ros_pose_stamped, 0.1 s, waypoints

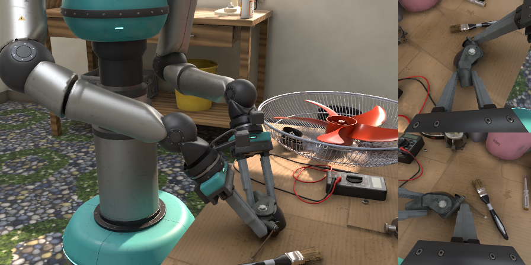R 447 111 26, 37 53 -76, 83 -55 1, 0. L 358 173 21, 59 -10 -80, -18 -98 0, 34. Camera 981 -267 460, -84 40 -36, 43 90 0
right_pose: {position: {x: 0.4465, y: 0.1107, z: 0.0259}, orientation: {x: -0.826, y: -0.445, z: -0.307, w: 0.158}}
right_gripper: {position: 0.0000}
left_pose: {position: {x: 0.3583, y: 0.1733, z: 0.0207}, orientation: {x: 0.944, y: -0.085, z: 0.317, w: 0.027}}
left_gripper: {position: 0.0339}

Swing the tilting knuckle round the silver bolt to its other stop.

right_pose: {position: {x: 0.4457, y: 0.1046, z: 0.0343}, orientation: {x: -0.825, y: -0.444, z: -0.310, w: 0.160}}
left_pose: {position: {x: 0.3574, y: 0.1718, z: 0.0200}, orientation: {x: 0.943, y: -0.091, z: 0.317, w: 0.033}}
left_gripper: {position: 0.0591}
